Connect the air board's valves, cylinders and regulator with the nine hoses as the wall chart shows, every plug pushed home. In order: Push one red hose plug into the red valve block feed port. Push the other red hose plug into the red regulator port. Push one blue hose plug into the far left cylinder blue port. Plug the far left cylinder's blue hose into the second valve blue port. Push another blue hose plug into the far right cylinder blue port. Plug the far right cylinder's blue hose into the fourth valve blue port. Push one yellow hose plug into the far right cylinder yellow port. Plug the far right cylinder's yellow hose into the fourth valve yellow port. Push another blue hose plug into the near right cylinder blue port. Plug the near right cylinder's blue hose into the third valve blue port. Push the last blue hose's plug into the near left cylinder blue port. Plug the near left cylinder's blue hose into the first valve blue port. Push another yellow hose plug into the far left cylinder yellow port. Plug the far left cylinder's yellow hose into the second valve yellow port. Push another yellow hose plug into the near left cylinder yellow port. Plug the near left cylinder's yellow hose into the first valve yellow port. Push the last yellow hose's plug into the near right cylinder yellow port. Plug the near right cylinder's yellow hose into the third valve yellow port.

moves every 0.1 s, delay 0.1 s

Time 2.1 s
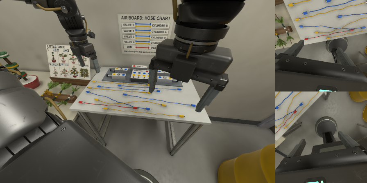C544 R520546292500600500585500447110e572480258 L435567365500600500584500447110e394489318 E532544

hold
R500498500 L500498500
R500493500e500493500 L500493500e500493500
R500485500e500485500 L500485500e500485500
R500478499e500478500 L500477499e500478500
R501473499e499475498 L500472499e501475499
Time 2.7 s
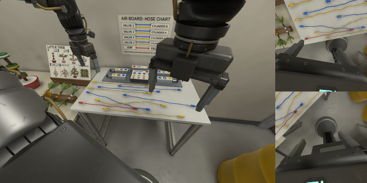C544 R520546292500600500585500447110e572479257 L435566365500600500585500447110e394488317 E532544

R501472499e499474498 L501472499e501474498
R500472500e499474498 L500473500e501474499
R500476500e500476500 L500476500e500476500
R500477500e500476500 L500476500e500476500
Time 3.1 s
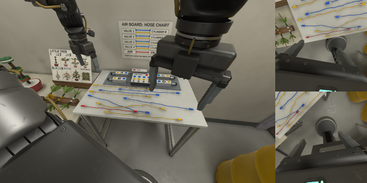C544 R520544292500600500585500447110e572478257 L435565365500600500585500447110e394487317 E532544

R500476500e500476500 L500476500e500476500
R500476500e500476500 L500477500e500477500
R500476500e500477500 L500476500e500477500
R500478499e500478501 L500477500e500477500
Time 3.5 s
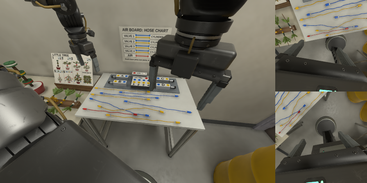C544 R520544292500600500585500447110e572478257 L435565365500600500585500447110e395487317 E532544

R500478500e500477500 L500477500e500477500
R500479500e501478501 L500479500e499478501
R500482500e503480503 L501483499e498480502
R500489499e503487504 L501489499e498486502
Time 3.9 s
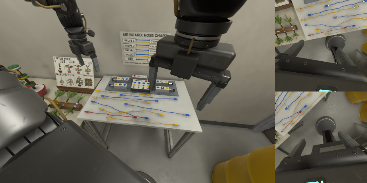C544 R520545292500600500585500447110e572479257 L435565366500600500585500447110e394488317 E532544

hold
R501500500
hold
L500499500
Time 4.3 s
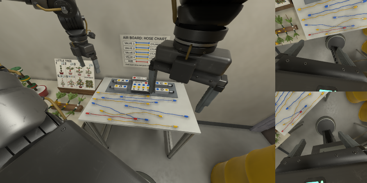C544 R520547292500600500585500447110e573481258 L435567365500600500584500446110e394489318 E532544

hold
E498501
E481505
E452514
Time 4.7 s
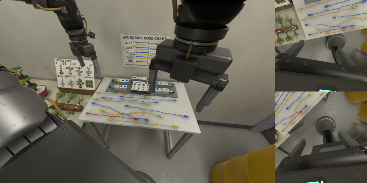C544 R520546293500600500585500447110e572481258 L434567365500600500585500447110e394489317 E531544

E419523
E398529
E397530
E417524
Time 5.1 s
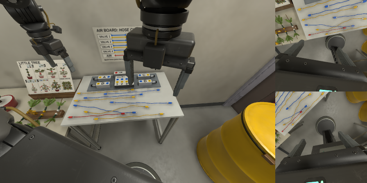C549 R499545298500600500597500476110e560479281 L395565340500600500597500476110e372487282 E513549

hold
hold
hold
hold
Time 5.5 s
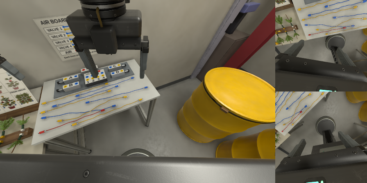C553 R484543298500600500600500498110e547477295 L373564315500600500600500498110e363486254 E500553

hold
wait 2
B500500502
B500500511
B500500526
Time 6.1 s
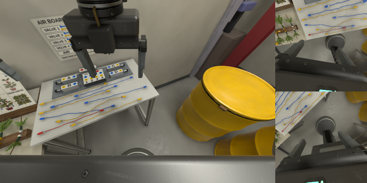C553 R484543298500600500600500499110e546477296 L373564315500600500600500499110e363486252 E500553

L499500499 B500500542
L497500498 B500500555
R497499498 B500500566
L498500498 B500500573
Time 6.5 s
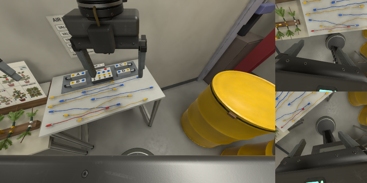C553 R484543297500600500600500499110e544477297 L373564315500600500600500499110e362486249 E500553

B500500576
B500500575
R501500500 B500500572
B500500564
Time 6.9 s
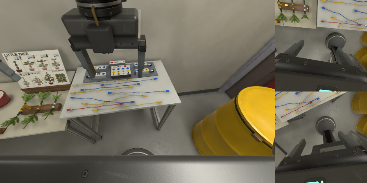C553 R484543297500600500600500499110e544477296 L372564315500600500600500499110e362486249 E500553

L501499500 B500500552
B500500540
L502499501 B500500524
R503500501 B501500511
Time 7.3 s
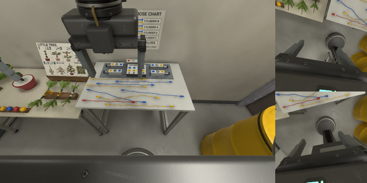C553 R484543298500600500600500499110e546477296 L373564315500600500600500499110e363486252 E500553

L503499502 B508500504
B520500506
B534500512
B545501517
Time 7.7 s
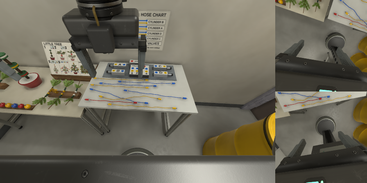C552 R484543298500600501600500499110e546478300 L373563315500600501600500499110e363486256 E500553

B554501520
B562501522
B567501524
B567502525
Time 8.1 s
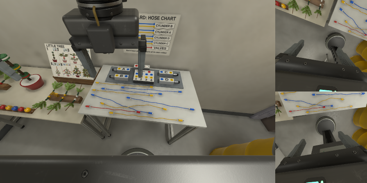C553 R484543298500600500600500499110e546477300 L373564315500600500600500499110e363486255 E500553

L500500500 B566502525
B563501523
B556501519
B547501517
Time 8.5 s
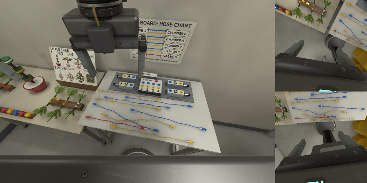C553 R484543298500600500600500499110e546477298 L373564315500600500600500499110e363486254 E500553

B536501514
B523500508
hold
L501498496
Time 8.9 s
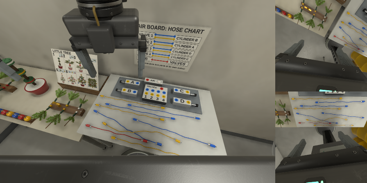C553 R484543297500600500600500499110e547477294 L373564315500600500600500499110e363486252 E500553

hold
L501499498
hold
hold
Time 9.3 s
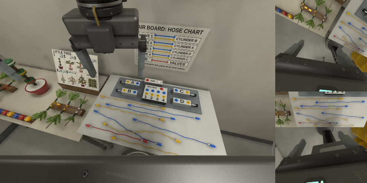C553 R484543298500600500600500499110e546477296 L373563315500600500600500499110e363486254 E500553

hold
hold
hold
R510506501500504501460e513501504
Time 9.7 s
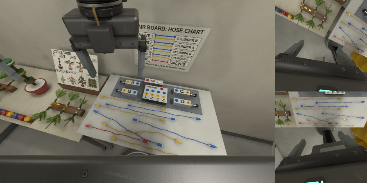C553 R484543298500600500600500499110e547477295 L373564315500600500600500499110e363486253 E500553

R519513504501509502460e528501507
R528519508501522506460e545501508
R532519508501535509460e554503508
R530518507500544512460e554511513
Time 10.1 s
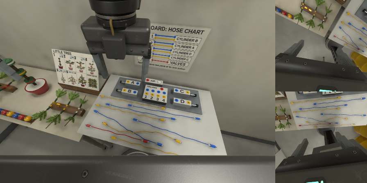C553 R491548299496600502598505480079e561478298 L373564315500600500600500499110e364486253 E500553

R524515506499546513460e548518516
R518512507497546514470e543521516
R516511508495547514500e541521513
R515510509493546515500e540521510
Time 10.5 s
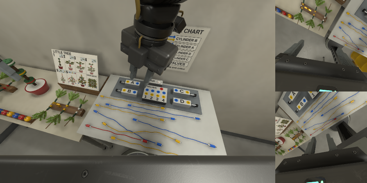C553 R500554302481598507567519428027e578485304 L373564315500600500600500499110e363486253 E500553

R516510508491546516500e539521507
R516510509490545516500
R516509508488545517500
R516509509487544517500
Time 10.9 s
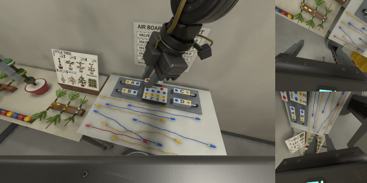C553 R506558305466593512509516402027e593494306 L373564315500600500600500499110e363486253 E500553

R515509510485543518500
R515509511483542519500
R516509511482541519500e540527494
R516508511480539519500e539526490
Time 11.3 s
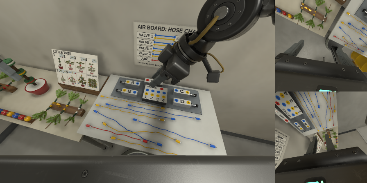C553 R512562309452586518452491413027e608504305 L373564315500600500600500499110e363486253 E500553

R515508510480538519500
R511506508484529516500
R507504506488519511500e521508487
R505503505491514508500e516488478
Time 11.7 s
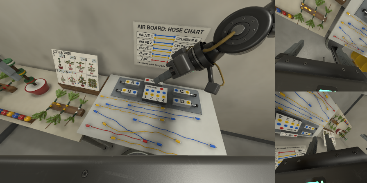C553 R517564313442578522426459447027e620512301 L373564315500600500600500499110e363486253 E500553

R505502504491512507500e512471468
R505502503491512507500e507460463
R506501504491513508500e503461463
R507502505491514509500e502473471
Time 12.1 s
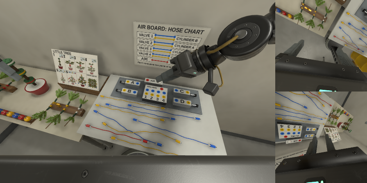C553 R519566314438575523423447465027e623499288 L373564315500600500600500499110e363486253 E500553

R507503506489514510500e503484479
R507504505488514510500e498481481
R506504505488514509500e484466477
R509504507485518512500e494481482
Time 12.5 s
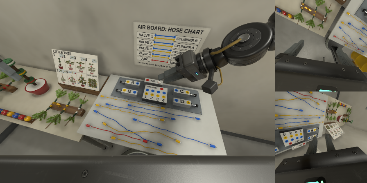C553 R521567316433570524427433489027e621490279 L373564315500600500600500499110e363486253 E500553

R511504510479524517500e521520495
R514506512472528522500e546556504
R518507514469529524500e550570504
R519507515467528525500e545572499
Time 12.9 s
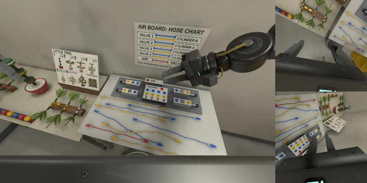C553 R526568320426561528447421532027e634504279 L373564315500600500600500499110e364486253 E500553

R516506514467526525500e537570495
R513506513466524524500e528558491
R513506513466522525500
R515506516464521526500
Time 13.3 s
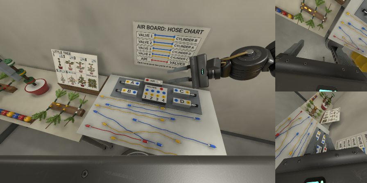C553 R532571326417547531492436576027e645527275 L373564315500600500600500499110e363486253 E500553

R519507518464519526500e513536486
R522509520466516524500
R524511521470513521500
R521510520478509515500
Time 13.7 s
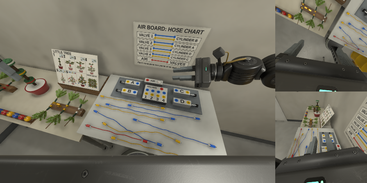C553 R539574333411533533528480594027e649539270 L373564315500600500600500499110e363486253 E500553

R517508516487505509500
R511505511495502504500
R507503506498501502500
R504502503
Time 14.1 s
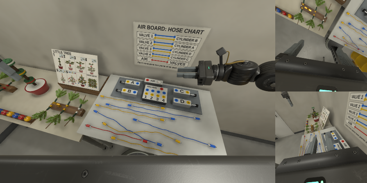C553 R545577338410528534535500594027e651542269 L373564315500600500600500499110e363486253 E500553

hold
hold
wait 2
L499501499
L496504498501500499500
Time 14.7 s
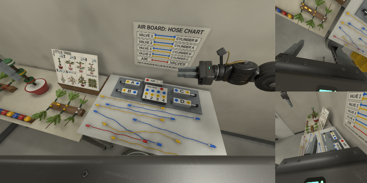C553 R546577339410528534535500594027e651542269 L373564315500600500600500499110e363486253 E500553

L491508496503499498500
L486512494504499497500e485514484
L483518491505499497500e482518480
L483524491506500496500e478525477
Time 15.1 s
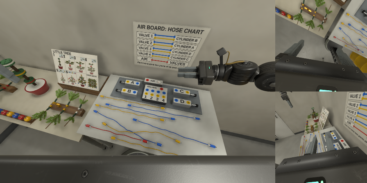C553 R546577339410527534535500594027e650542269 L369567313503600504600497500110e358491248 E500553

L485531491507500495500e474534475
L489537493508501493500e473541476
L495543496508502492500e473547479
L504548501509504492500
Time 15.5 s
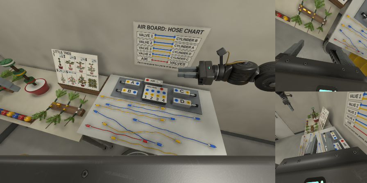C553 R546577339410527534535500594027e650542269 L364580310511599513599489498110e347506239 E500553

L515552507510506491500
L528553513511509491500e478566498
L541551519511511490500e482569508
L553547525512513491500e486570517
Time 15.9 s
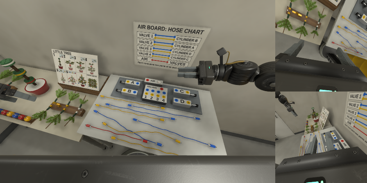C553 R546577339410528534535500594027e651542269 L371599313525594524597478487110e339531238 E500553

L564540529513515492500e493564528
L574532532514517493500e498560537
L580522531514518493500e504551544
L585513529514519495500e510542552
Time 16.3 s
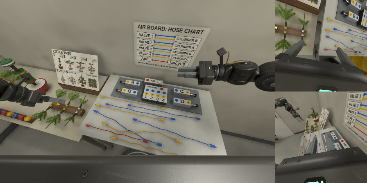C553 R546577339410528534535500594027e651542269 L396615324541585533589472463110e338555251 E500553

L585505524514520497500e514532555
L583499519514520498500e519525557
L577495513514519499500e521515554
L571491508514518500500e523507552
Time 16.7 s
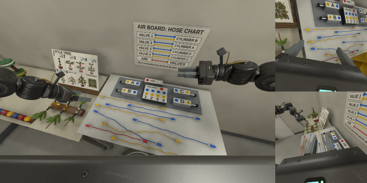C553 R546577339410528534535500594027e650542269 L429617333553577535574478437110e345566273 E500553

L561490503513517501500e522499546
L553490500511515502500e521496542
L545491498510513502500e522493537
L535492497508511502500e518493529
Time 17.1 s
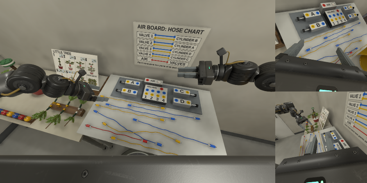C553 R546577339410528534535500594027e650542269 L452613334560572535559491419110e354564290 E500553

L527494496507509502500e514494522
L518496497505506502500e510495516
L510498498503503501500e508495510
L504499499e503498504
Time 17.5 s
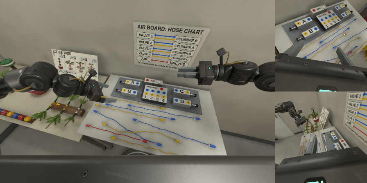C553 R546577339410527534535500594027e650542269 L462611333561571535550500413110e358562297 E500553

hold
hold
hold
L508505497500501500460
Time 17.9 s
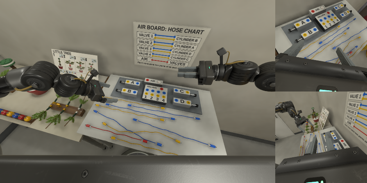C553 R546577339410527534535500594027e651542269 L462611333562571535549500413110e359562297 E500553

L518510493500503500460
L531518487500507500460
L539522481500512500460
L546528470500520500460
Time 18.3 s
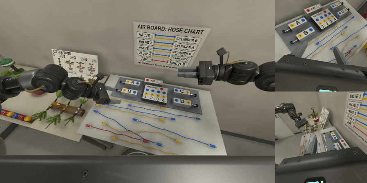C553 R546577339410528534535500594027e650542269 L472617328564571529541500409073e366568304 E500553

L547530462500525500460
L545530452500529500468
L541528445500530500500e534528516
L535526439500530500500e533525514
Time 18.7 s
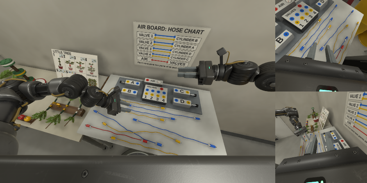C553 R546577339410528534535500594027e651542269 L490628311570571504506500400026e379580310 E500553

L530524437500528500500e534525512
R500500500 L525522439500523500500e533527508
L521520446500516500500e531527504
L517518460500509500500e525525500
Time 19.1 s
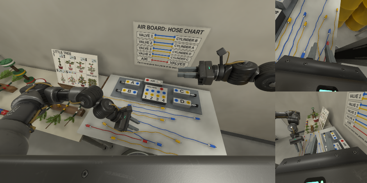C553 R546577339410527534535500594027e650542269 L500637288568571483475500403026e392590314 E500553

L515516471e520524498
L512514483e514519497
L509512490
L505509496
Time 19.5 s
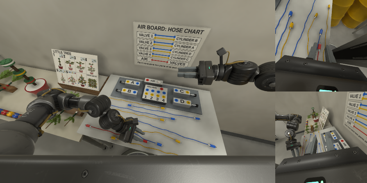C553 R546577339410527534535500594027e650542269 L505643280568571480472500404026e398598313 E500553

L503506498
L502503500
hold
hold
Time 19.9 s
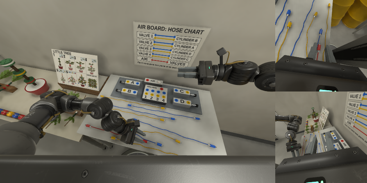C553 R546577339410527534535500594027e650542269 L506645279568571480472500404026e399600312 E500553

hold
L501509500
L503519500499500500500
L504527499
L504528499
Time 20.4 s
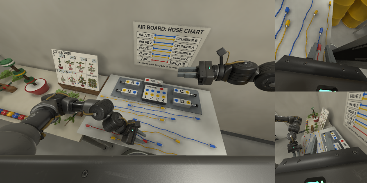C553 R546577339410528534535500594027e650542269 L507650279568571480472499404026e399604309 E500553

L503525499
L502519500
L501512500
L500506500
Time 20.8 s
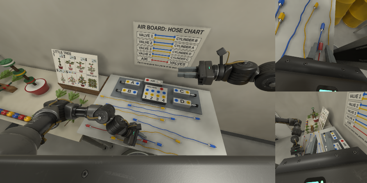C553 R546577339410528534535500594027e650542269 L508658279568571480472499404026e399609304 E500553

L500503500
L500501500500500499473
L500500500
hold
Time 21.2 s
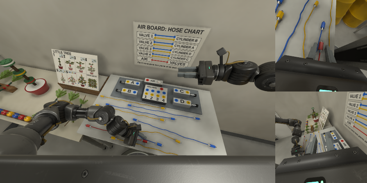C553 R546577339410527534535500594027e650542269 L508659279568570480472500404015e398610303 E500553

hold
hold
hold
L501489499
L505478498
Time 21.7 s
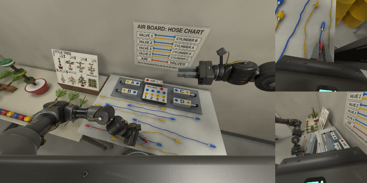C553 R546577339410527534535500594027e650542269 L508658279568570480472499404013e399609304 E500553

L516466496502501500500
L530463493504504499500e542481531
L547466489509509497500
L561473486516513494500
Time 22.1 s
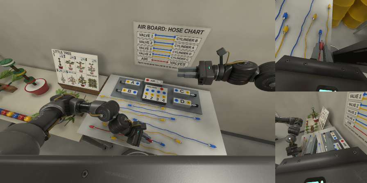C553 R546577339410528534535500594027e651542269 L518645276569570480467505406013e413603314 E500553

L570482485524517490500
L573488485531518487500
L574492487537517486500e563520482
L572492494541514486500e556520478
